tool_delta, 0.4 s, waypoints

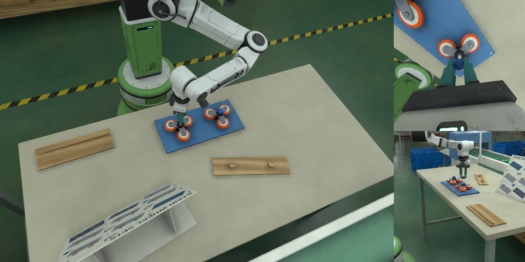R 11 925 638, 0 100 0, -17 0 -99, 23. Base. Camera 1041, 7 85 52, 100 -8 0

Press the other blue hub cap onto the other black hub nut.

R500500502499500500477 B500501500
